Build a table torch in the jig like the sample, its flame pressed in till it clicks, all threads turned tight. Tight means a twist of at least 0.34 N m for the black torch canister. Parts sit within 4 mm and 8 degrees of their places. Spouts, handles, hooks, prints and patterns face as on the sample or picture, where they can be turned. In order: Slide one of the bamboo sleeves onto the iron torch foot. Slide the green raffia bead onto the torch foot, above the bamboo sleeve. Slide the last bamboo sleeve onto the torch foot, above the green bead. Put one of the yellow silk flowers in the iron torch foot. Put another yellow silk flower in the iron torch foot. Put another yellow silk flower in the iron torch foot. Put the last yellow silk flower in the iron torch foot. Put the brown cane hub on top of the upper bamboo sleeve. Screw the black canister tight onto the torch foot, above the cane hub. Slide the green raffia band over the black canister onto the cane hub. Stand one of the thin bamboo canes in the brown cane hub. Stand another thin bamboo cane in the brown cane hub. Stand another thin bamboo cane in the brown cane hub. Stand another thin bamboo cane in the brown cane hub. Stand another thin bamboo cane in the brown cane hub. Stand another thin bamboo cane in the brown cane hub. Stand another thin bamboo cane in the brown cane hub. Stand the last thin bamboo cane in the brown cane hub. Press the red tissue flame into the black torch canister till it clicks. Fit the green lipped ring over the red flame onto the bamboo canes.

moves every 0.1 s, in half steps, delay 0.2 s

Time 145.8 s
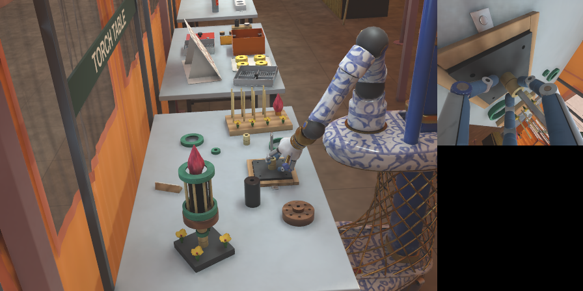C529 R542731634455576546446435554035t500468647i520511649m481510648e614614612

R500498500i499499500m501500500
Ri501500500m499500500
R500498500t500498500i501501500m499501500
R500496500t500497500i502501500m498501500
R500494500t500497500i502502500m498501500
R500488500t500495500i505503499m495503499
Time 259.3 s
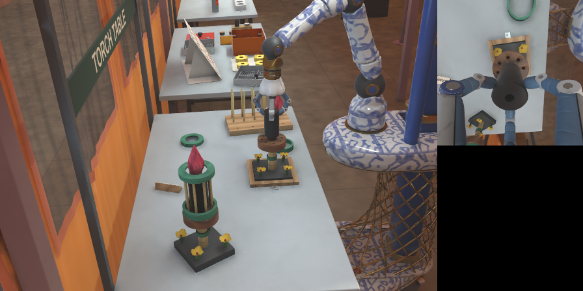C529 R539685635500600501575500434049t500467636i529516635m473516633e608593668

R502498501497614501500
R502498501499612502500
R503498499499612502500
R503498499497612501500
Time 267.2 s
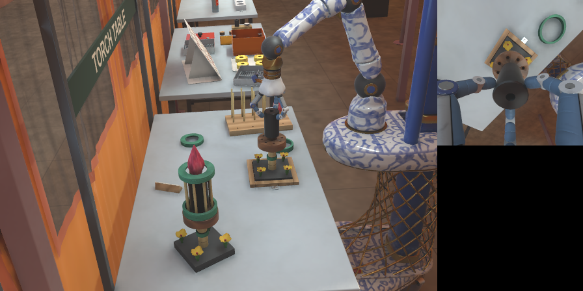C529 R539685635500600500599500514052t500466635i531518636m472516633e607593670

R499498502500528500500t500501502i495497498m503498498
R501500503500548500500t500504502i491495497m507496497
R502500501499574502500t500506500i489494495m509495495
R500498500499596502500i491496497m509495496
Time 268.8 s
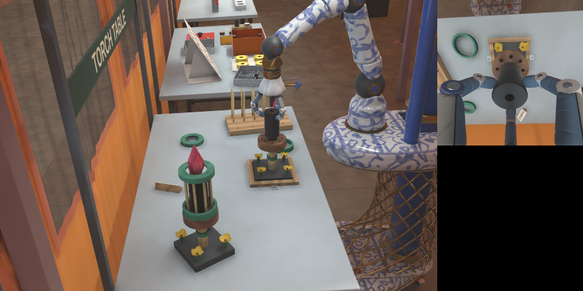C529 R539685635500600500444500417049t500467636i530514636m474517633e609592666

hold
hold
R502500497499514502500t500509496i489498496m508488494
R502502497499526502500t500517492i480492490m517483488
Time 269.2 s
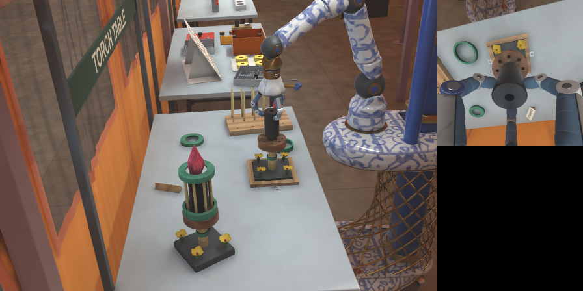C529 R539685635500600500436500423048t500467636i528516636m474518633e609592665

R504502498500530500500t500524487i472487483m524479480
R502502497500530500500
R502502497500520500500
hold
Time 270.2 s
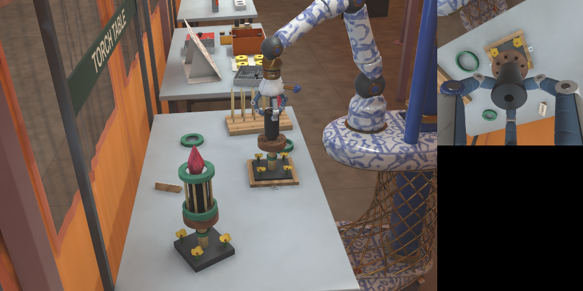C529 R539685635500600500421500438046t500467635i526515635m474517633e609592665

R504502498500526500500
R504502498500518500500
hold
Ri475489487m523477480
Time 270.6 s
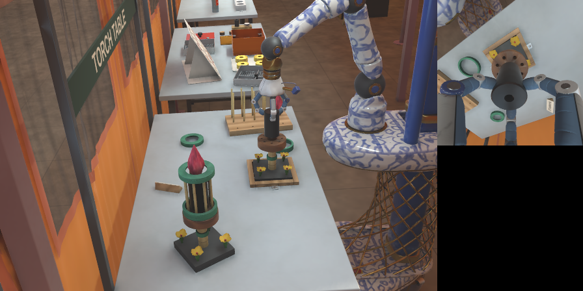C529 R539685635500600500413500450046t500468635i526515635m474517633e609592665

hold
Rt500518493i481492491m521483485
R502500497t500507498i493497498m507493497
Rt500499500i500500501m500500501
R504498498t500499501i500500502m499500500
Rt500498502i500501503m498500500
R501498498t500499503i501501504m498500501
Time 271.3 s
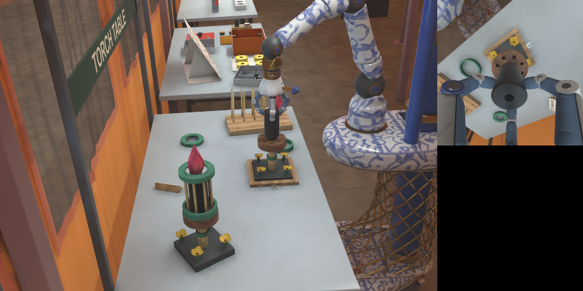C529 R539685635500600500412500453048t500466636i528515636m474519633e609592665

R501496498t500494506i505503507m494501507
R502488501t500490509i511506508m491502513
R502478501t500486507i515509506m484506512
R501458503t500484504i517510503m484507506
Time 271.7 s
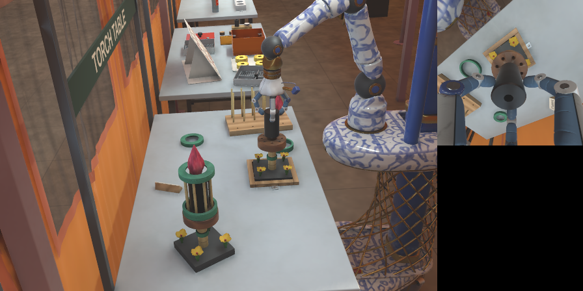C529 R539685635500600500411500454056t500463640i530517641m470520636e609592665

R504444505t500483501i517510501m485508501
R519452519t500482500i517510500m485508499
R537472535t500482499i516510499m485509499
R553496554t500482499i516509499m484509499
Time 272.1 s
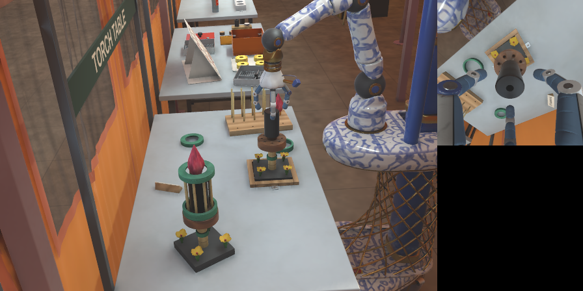C529 R540677635500600500412500453096t500444647i549528647m452528647e613591665

R561518569m488507500
R554544572t500493500i505503500
R541568566
R527584559t500500501
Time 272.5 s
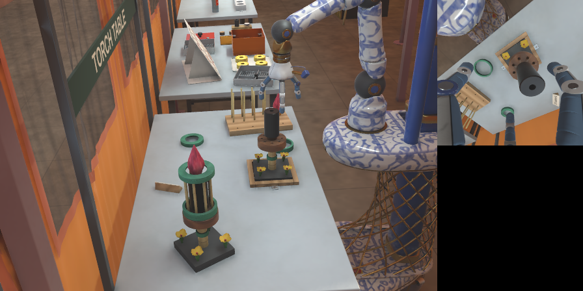C529 R549675645499600500411499454141t500422647i569540646m433539646e625589667

R517590556t500501500
R509592557
R505590557500500500500
R499590558
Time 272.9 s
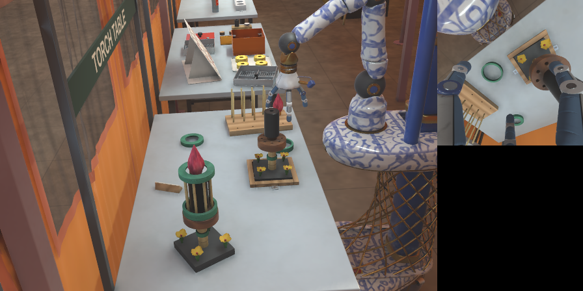C529 R556692659500600500411500454142t500420647i569540647m430540647e627589669

R496590559500500500500
R492590559
R490586557
R489576552
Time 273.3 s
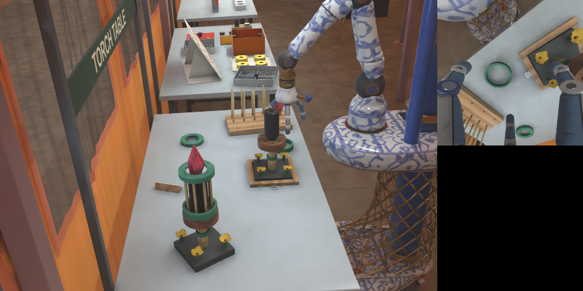C529 R556711671500600500411500454142t500420647i569540647m430540647e615591671

R490562543
R491542530
R494524517
R497510508
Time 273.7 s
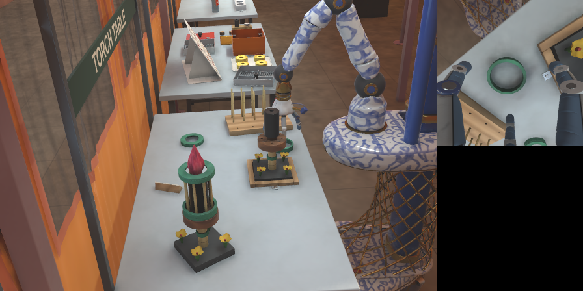C529 R554727682500600500411500454142t500420647i569540647m430540647e599596676

hold
hold
hold
R500510500t500505500i496497500m504498500
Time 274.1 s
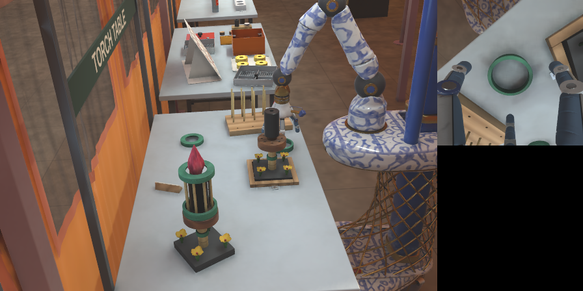C529 R553730684500600500411500454142t500420647i569540647m430540647e596598678

R500522500
R500534500t500504500i496498500m503498500
R500542500t500503500i496498500m503498500
R500538500i496498500m503498500
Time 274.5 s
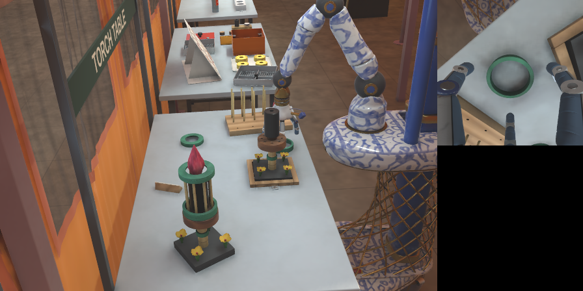C529 R553733684500600500411500454135t500425647i565538647m434538647e594599678

R498528499t500502500m503498500
R500514500t500502500i497498500m503498500
Rt500503500i497498500m503498500
Rt500503500i497498500m503498500
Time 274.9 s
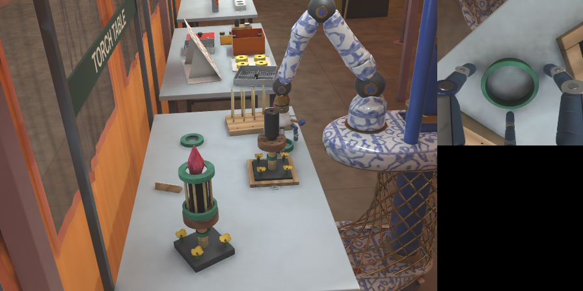C529 R553741684500600500411500454127t500428647i561535647m438536647e587603679

Rt500503500i497498500m503498500
Rt500503500i497498500m503498500
Rt500503500i496498500m503498500
Rt500503500m503498500
Rt500503500i496498500m503498500
Rt500503500i496498500m503498500
Rt500503500i496498500m503498500
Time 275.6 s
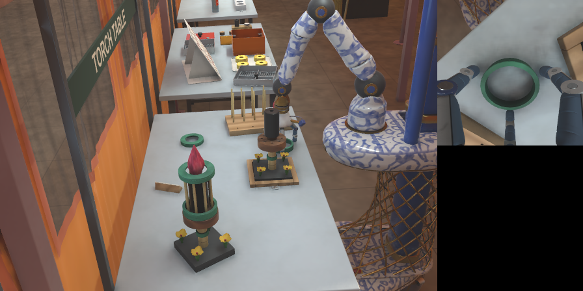C529 R553741684500600500411500454112t500435647i555532647m444532647e587603679

Rt500503500i496498500m503498500
Rt500503500i496498500m503498500
Rt500503500i496498500m503498500
Rt500504500i496498500m504498500
Rt500504500i496497500m504498500
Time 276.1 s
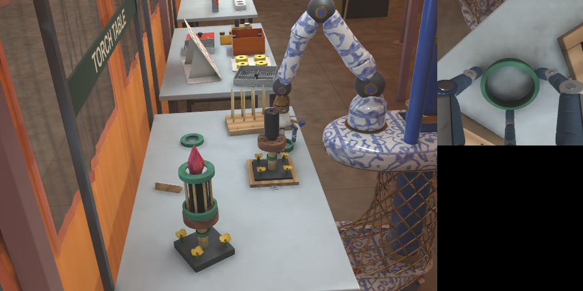C529 R553741684500600500411500454103t500439647i549529647m448530647e587603679

Rt500504500i496497500m504498500
Rt500501500i497498500
R500498500t500505500i492496500m508496500
R500494500t500509500i488493499m512493500
R500486500
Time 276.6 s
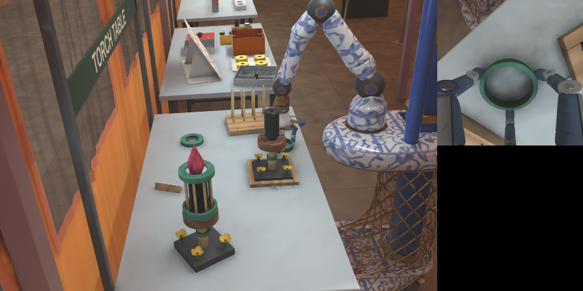C529 R553741684500600500411500454097t500441647i547527647m451528647e587603679

R500474500
R500462500
R502452501
R502450501
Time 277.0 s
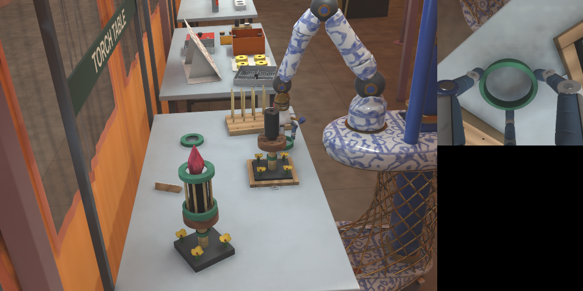C529 R553737684500600500411500454095t500442647i546526647m451527647e589602679

R500460500
R498474499
R498488499
R500496500
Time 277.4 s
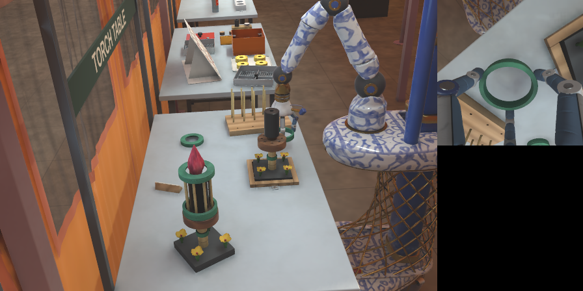C529 R553728684500600500411500454095t500442647i546526647m451527647e598597677

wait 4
R500502500
hold
hold
hold
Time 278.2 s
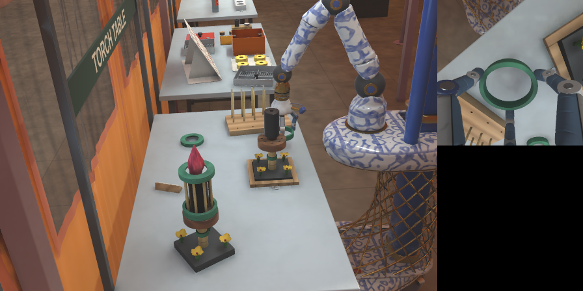C529 R553727684500600500411500454095t500442647i546526647m451527647e599596677

R500490496
R499478490
R496458481
R493438474
R489418465
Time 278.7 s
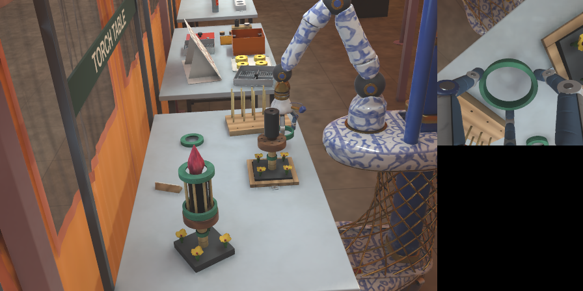C529 R553725683500600500411500454095t500442647i546526647m451527647e600596676

R488406459
R488400455
R486398454m510493499
R486398454
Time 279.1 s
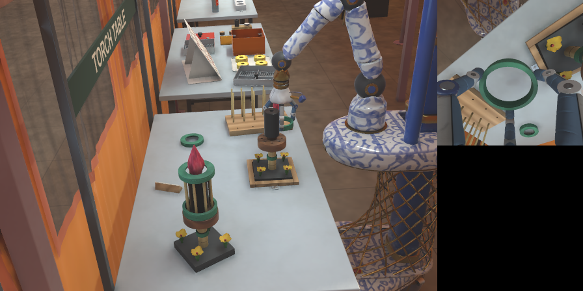C529 R551709676499600500411500454095t500442647i546526647m451527647e612591672

R487400457
R487402457500502500500
R486406454
R484420450
